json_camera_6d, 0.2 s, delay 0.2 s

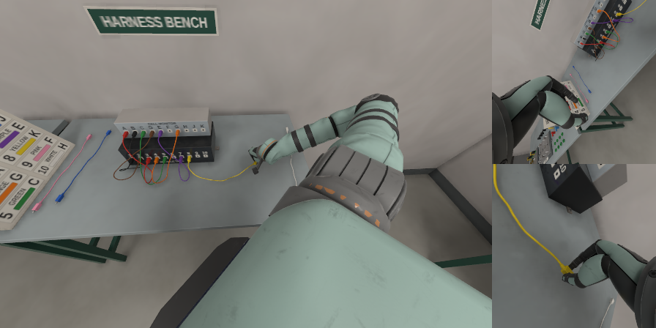R 47 -12 749, 14 50 85, -57 -66 48, 2, tips 13 28 105, 13 48 106, 5 37 59. L -591 159 215, -27 60 75, 8 79 -60, 15, tips 13 -20 104, 13 -59 105, 5 -36 62. Base. Head -49 51. Camera 633, 2 -61 -79
{"right": {"position": [0.047, -0.012, 0.749], "rotation": [-0.810, 0.555, -0.191, -0.569, -0.664, 0.485], "gripper": 0.002, "thumb": [0.013, 0.028, 0.105], "index": [0.013, 0.048, 0.106], "middle": [0.005, 0.037, 0.059]}, "left": {"position": [-0.591, 0.159, 0.215], "rotation": [0.959, 0.103, 0.262, 0.080, 0.792, -0.605], "gripper": 0.015, "thumb": [0.013, -0.020, 0.104], "index": [0.013, -0.059, 0.105], "middle": [0.005, -0.036, 0.062]}, "base": [0.000, 0.000, 0.000], "head": [-0.852, 0.899]}

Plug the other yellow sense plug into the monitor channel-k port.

{"right": {"position": [0.040, -0.016, 0.746], "rotation": [-0.795, 0.572, -0.204, -0.590, -0.651, 0.476], "gripper": 0.000, "thumb": [0.013, 0.033, 0.103], "index": [0.014, 0.043, 0.104], "middle": [0.005, 0.037, 0.058]}, "left": {"position": [-0.592, 0.159, 0.215], "rotation": [0.959, 0.103, 0.263, 0.080, 0.793, -0.604], "gripper": 0.015, "thumb": [0.013, -0.019, 0.105], "index": [0.013, -0.058, 0.105], "middle": [0.005, -0.037, 0.062]}, "base": [0.000, 0.000, 0.000], "head": [-0.851, 0.899]}
